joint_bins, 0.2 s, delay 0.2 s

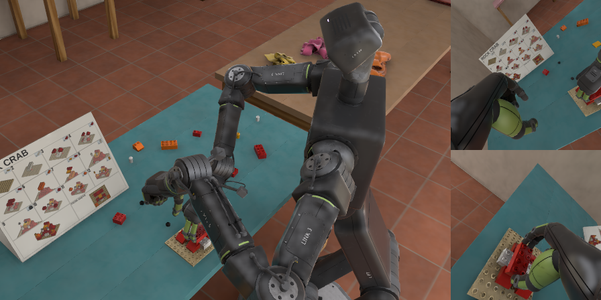R joints 77 6 -117 95 -141 36 -127, 370 129 62, 1 0 -100, 42 91 0, 58, tips 16 10 125, 24 82 125, 7 82 126, -10 42 56, -22 41 51. L joints 58 82 -43 128 84 -70 20, 401 288 335, 0 0 -100, -90 44 0, 22, tips 15 -21 124, 15 -73 125, 6 -44 74, -10 -40 66, -22 -40 59. Torso joints 476. Base. Camera 93 977 1164, 18 -74 -65, -96 -27 4

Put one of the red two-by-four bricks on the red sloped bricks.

126 128 128 126 126 129 129 113 128 128 128 128 128 128 128 128 128 128 128 128 128 128 128 128 128 128 128 128 128 128 61 128 128 128 128 128 128 128 128 128 128 128 128 128 128 128 128 128 128 128
